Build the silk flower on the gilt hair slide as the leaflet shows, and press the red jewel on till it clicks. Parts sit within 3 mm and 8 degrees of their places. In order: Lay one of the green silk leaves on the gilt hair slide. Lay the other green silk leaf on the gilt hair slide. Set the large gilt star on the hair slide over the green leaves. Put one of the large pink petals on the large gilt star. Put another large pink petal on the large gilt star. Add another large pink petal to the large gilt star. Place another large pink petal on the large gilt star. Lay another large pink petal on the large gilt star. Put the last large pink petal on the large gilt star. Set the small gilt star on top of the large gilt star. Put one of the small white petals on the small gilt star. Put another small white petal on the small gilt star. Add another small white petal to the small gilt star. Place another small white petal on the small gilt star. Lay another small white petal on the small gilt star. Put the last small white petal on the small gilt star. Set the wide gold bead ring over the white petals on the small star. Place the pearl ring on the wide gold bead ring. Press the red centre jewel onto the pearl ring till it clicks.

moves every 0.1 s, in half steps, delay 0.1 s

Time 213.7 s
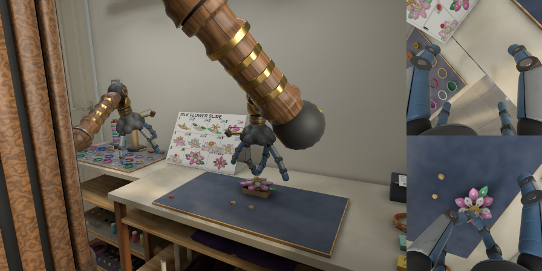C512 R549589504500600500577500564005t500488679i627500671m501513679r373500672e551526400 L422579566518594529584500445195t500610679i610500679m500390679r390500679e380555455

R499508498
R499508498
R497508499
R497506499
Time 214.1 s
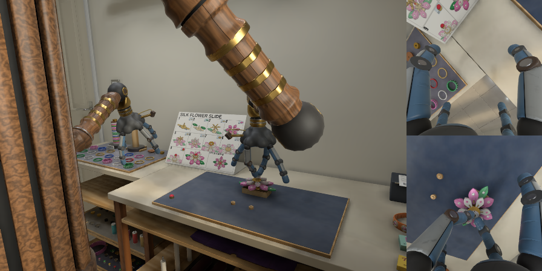C512 R549591504500600500577500564005t500488679i627500671m501513679r373500672e550527400 L422579566518594529584500445195t500610679i610500679m500390679r390500679e380555455

R499506498
R499508498
hold
hold
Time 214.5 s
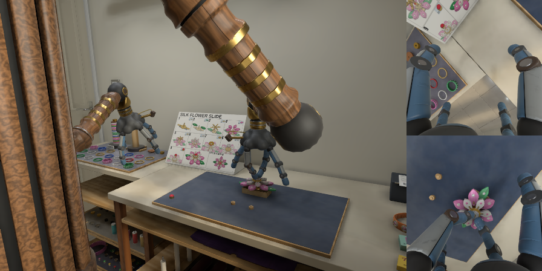C512 R549593504500600500577500564005t500488679i627500671m501513679r373500672e550527400 L422579566518594529584500445195t500610679i610500679m500390679r390500679e380555455

hold
hold
hold
hold
hold
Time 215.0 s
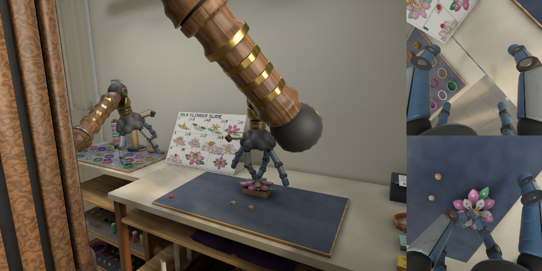C512 R549593504500600500577500564005t500488679i627500671m501513679r373500672e550527400 L422579566518594529584500445195t500610679i610500679m500390679r390500679e380555455

hold
hold
hold
hold
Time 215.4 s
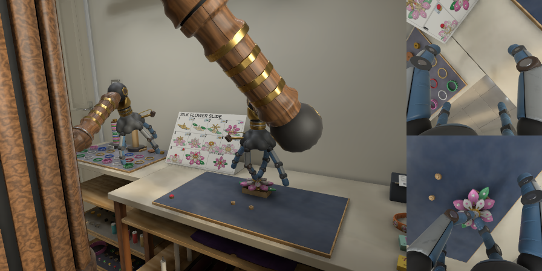C512 R549593504500600500577500564005t500488679i627500671m501513679r373500672e550527400 L422579566518594529584500445195t500610679i610500679m500390679r390500679e380555455

hold
hold
hold
hold
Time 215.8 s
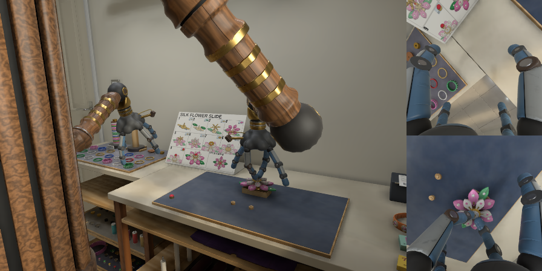C512 R549593504500600500577500564005t500488679i627500671m501513679r373500672e550527400 L422579566518594529584500445195t500610679i610500679m500390679r390500679e380555455

hold
hold
hold
hold
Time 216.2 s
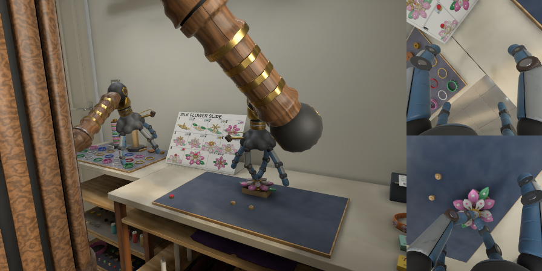C512 R549593504500600500577500564005t500488679i627500671m501513679r373500672e550527400 L422579566518594529584500445195t500610679i610500679m500390679r390500679e380555455

hold
hold
hold
hold
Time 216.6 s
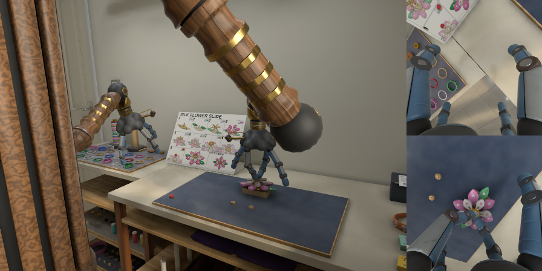C512 R549593504500600500577500564005t500488679i627500671m501513679r373500672e550527400 L422579566518594529584500445195t500610679i610500679m500390679r390500679e380555455

Rt500504498i501500499m499495497r498500499
Rt500499499i509500494m499499498r491500494
Rt500495499i515500490m499505499r484500489
Rt500493500i514500490m499506500r484500488
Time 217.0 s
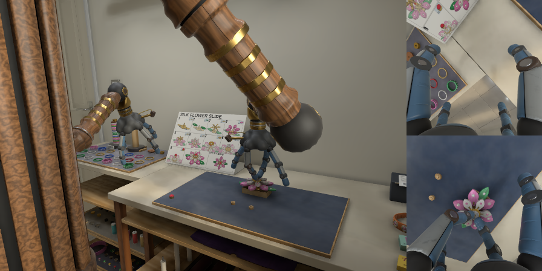C512 R549593504500600500577500564006t500487679i628500670m501513679r371500670e550527400 L422579566518594529584500445195t500610679i610500679m500390679r390500679e380555455

Ri511500491m500507501r488500491
Ri507500494m500504501
R497492499
R497480499
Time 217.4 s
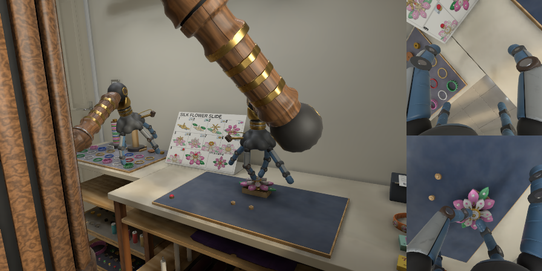C512 R549593504500600500577500564019t500481679i645500658m500519679r354500658e550527400 L422579566518594529584500445195t500610679i610500679m500390679r390500679e380555455

R489470499500502500500
R473468496500504500500
R446474494500508500500e489506506
R416486493500512500500e475516508
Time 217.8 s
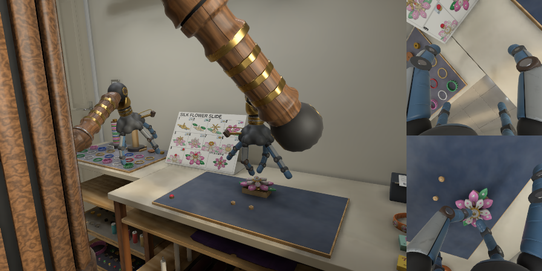C512 R546587504500600500578500563019t500480679i646500657m500519679r354500658e550527400 L422579566518594529584500445195t500610679i610500679m500390679r390500679e380555455

R399494492500514500500e461528510
R393498492500516500500e456532512
R394500492500516500500e454528515
R396500491498514501500e453526517
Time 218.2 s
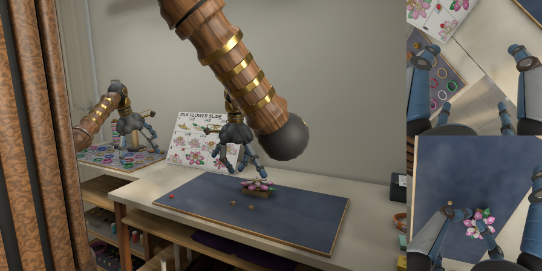C512 R525585503500600501584500554019t500480679i646500657m500519679r354500658e542533401 L422579566518594529584500445195t500610679i610500679m500390679r390500679e380555455

R394500492498514501500e451526518
R394500492500516500500e451524518
R396500489500516500500e451522518
R396498489500514500500e449522518
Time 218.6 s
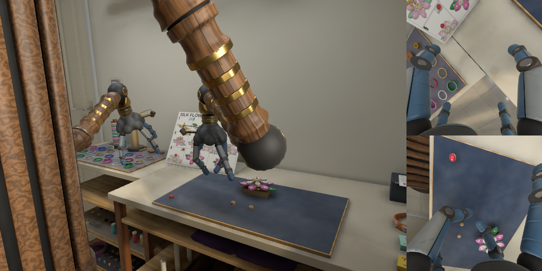C512 R499586501500600500591500542019t500480679i646500657m500519679r354500658e528540404 L422579566518594529584500445195t500610679i610500679m500390679r390500679e380554455

R396502491500514500500e447520519
R397510493500514500500e447518519
R407528492500514500500e449518510
R422550491501514502500e453518498
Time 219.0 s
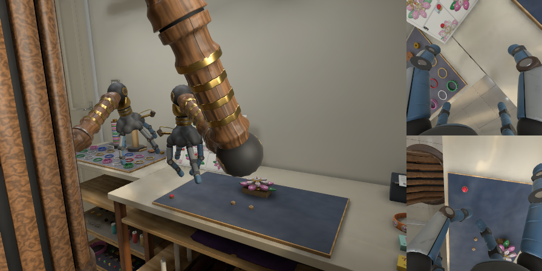C512 R479587499500600500595500532019t500480679i646500657m500519679r354500658e519544408 L422579566518594529584500445195t500610679i610500679m500390679r390500679e380554455

R446558494503510501500
R475552495502506499500
R494534495
R499512498
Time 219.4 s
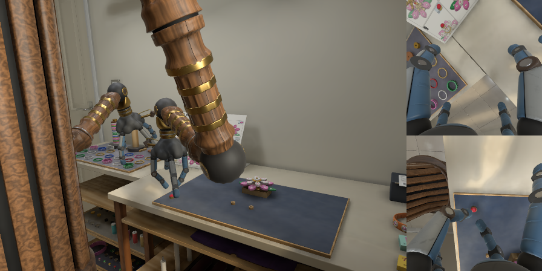C512 R466599498501600500597499524019t500480679i646500657m500519679r354500658e510547406 L422579566519594529584500445195t500610679i610500679m500390679r390500679e380555455

hold
R501498497
hold
hold
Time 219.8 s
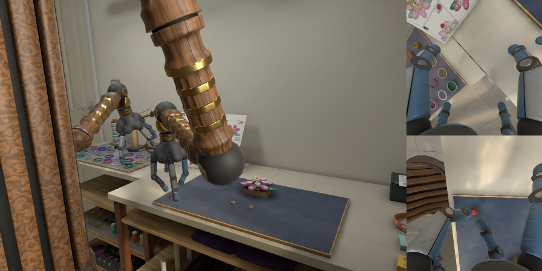C512 R466600498500600500597500524019t500480679i646500657m500519679r354500658e510547405 L422579566519594529584500445195t500610679i610500679m500390679r390500679e380555455

hold
hold
R501500497
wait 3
R501514497t500496500m500505500
R501528497
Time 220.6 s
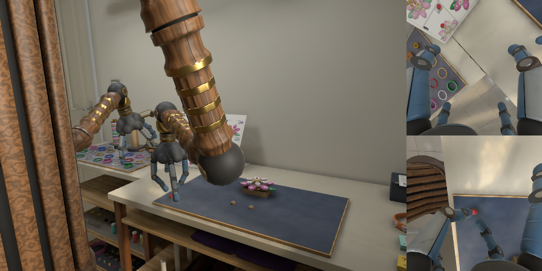C512 R466602498501600500597499524020t500480679i646500657m500520679r354500658e509548405 L422579566519594529584500445195t500610679i610500679m500390679r390500679e380554455

R499528496m500504500
R499520496e504500499
R499512498
R501506497
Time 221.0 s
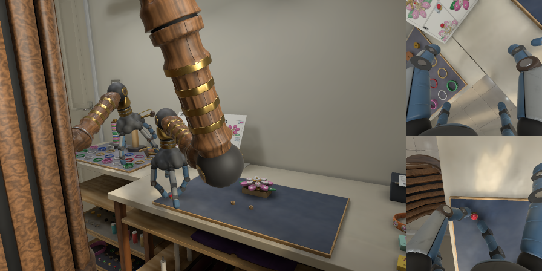C512 R466607498501600500597499524027t500477679i646500657m500524679r354500658e509548404 L422579566519594529584500445195t500610679i610500679m500390679r390500679e380555455

hold
R499500498
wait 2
Rt500502500m500497500
Rt500505500m500495500
hold
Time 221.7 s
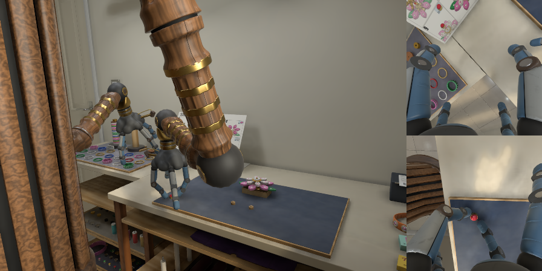C512 R466607498500600500597500524027t500477679i646500657m500523679r354500658e509548404 L422579566519594529584500445195t500610679i610500679m500390679r390500679e380555455

Rt500505500m500495500
Rt500501499m500497499
Rt500504498i495500505m500493497r503500503
R501496497t500504498i493500506r506500505
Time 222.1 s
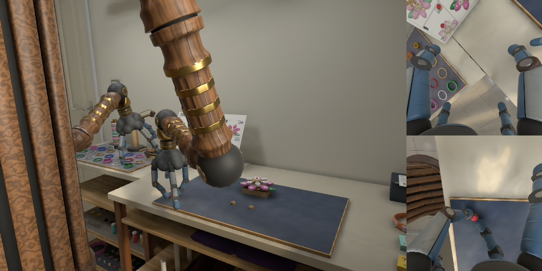C512 R466607498501600500597499524017t500482679i646500657m500519679r354500658e509548404 L422579566519594529584500445195t500610679i610500679m500390679r390500679e380555455

R501480497i492500506r508500506
R503460497i493500506r507500506
R510438499i492500506r508500506
R525422498i492500506r508500506e525486519
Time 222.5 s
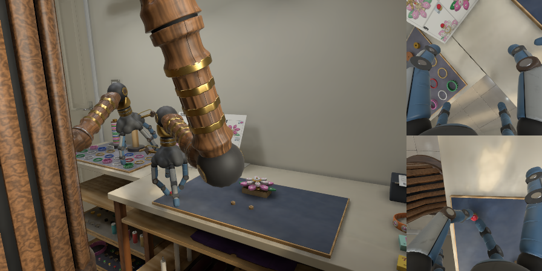C512 R467603498500600500597499524014t500483678i638500664m500517678r361500664e509548404 L422579566519594529584500445195t500610679i610500679m500390679r390500679e380555455

R551426501500502500500i496500503r504500503e536484516
R573440504498504501500i497500502r503500502e540484508
R590462505e542486499
R598482505500502500500e541486491
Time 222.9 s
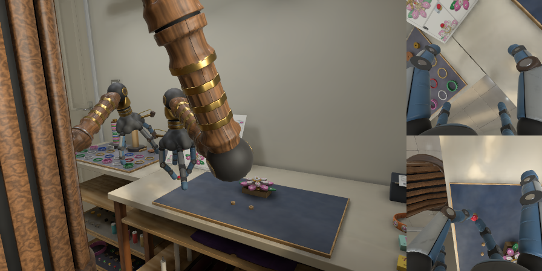C512 R479586499500600501597500522014t500483678i632500669m500517678r368500669e518544406 L422579566519594529584500445195t500610679i610500679m500390679r390500679e380555455

R600494504500504500500e540486487
R600498504i499500501r502500501e541484489
R600500504497502499500e539484492
R600498506499504498500e539482492
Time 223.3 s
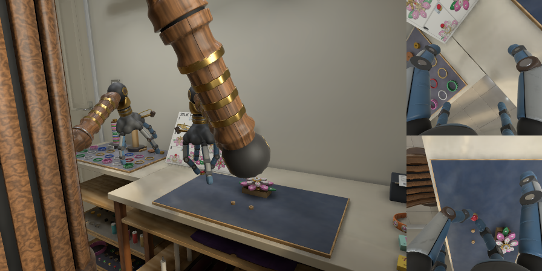C512 R502585501500600500598500521014t500483678i631500670m500517678r370500670e527541403 L422579566519594529584500445195t500610679i610500679m500390679r390500679e380555455

R598498505i502500499r502500501e539480492
R600498504e540480494
R600498504500502500500t500504498i504500497r502500501e541478497
R598500505500504500500e540476500
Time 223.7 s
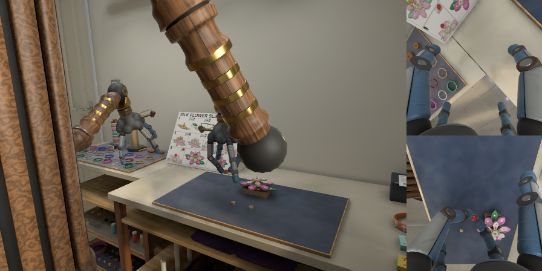C512 R522585502500600500598500519014t500483678i632500669m500517678r372500671e533538401 L422579566519594529584500445195t500610679i610500679m500390679r390500679e380554455

R596502505e538476501
R590504505501502497500e534478500
R566508502501502497500e523484501
R538514501
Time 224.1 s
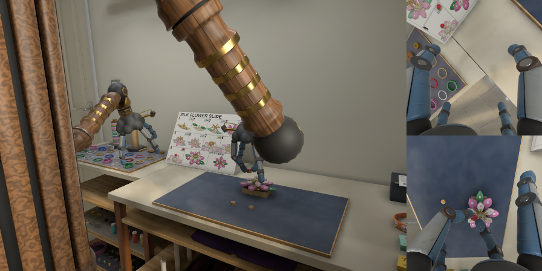C512 R543586504500600500599500517014t500483678i631500669m500517678r373500672e542533401 L422579566519594529584500445195t500610679i610500679m500390679r390500679e380555455

R516508499
hold
R497498499
hold
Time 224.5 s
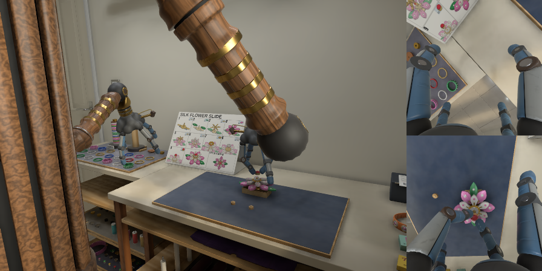C512 R549588504500600500599500517014t500483678i631500669m500517678r373500672e543532401 L422579566519594529584500445195t500610679i610500679m500390679r390500679e380555455

hold
hold
R497498499
R496498499
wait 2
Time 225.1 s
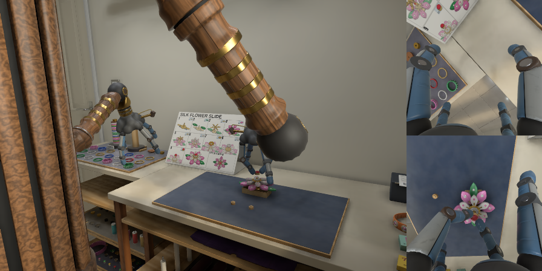C512 R548588504501600500599499517014t500483678i631500669m500517678r373500672e543532401 L422579566518594529584500445195t500610679i610500679m500390679r390500679e380555455

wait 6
R499500498
R499504498
R499508498
R497508499
